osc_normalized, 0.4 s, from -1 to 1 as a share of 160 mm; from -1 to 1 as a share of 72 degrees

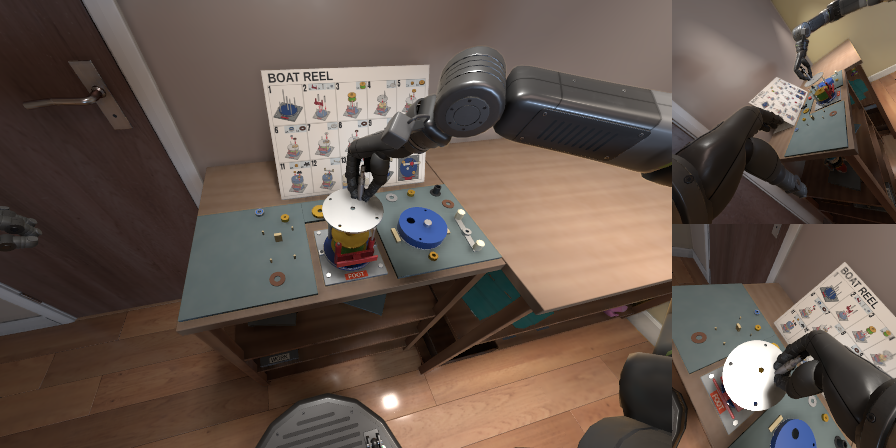R 473 -152 159, -7 8 -99, 86 51 -2, 0, tips 15 37 124, 25 55 126, 6 50 124, -10 43 56, -22 42 51. L 388 345 186, 21 -45 -87, -37 78 -50, 96, tips 15 12 123, 21 -106 124, 4 -106 125, -13 -107 122, -28 -104 102. Base. Head -13 40. Camera 156 -19 459, 63 -17 -76, -22 -97 4

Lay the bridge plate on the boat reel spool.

[0.003, -0.003, -0.009, 0.000, 0.001, -0.008, 1.00, 0.000, 0.000, 0.000, 0.000, 0.000, 0.000, 0.000, 0.000, 0.000, 0.000, 0.000, 0.000, 0.000, 0.000, 0.000, 0.002, 0.000, -0.001, 0.000, 0.000, 0.000, -1.00, 0.000, 0.000, 0.000, 0.000, 0.000, 0.000, 0.000, 0.000, 0.000, 0.000, 0.000, 0.000, 0.000, 0.000, 0.000, 0.000, 0.000, 0.000, 0.000, 0.000]
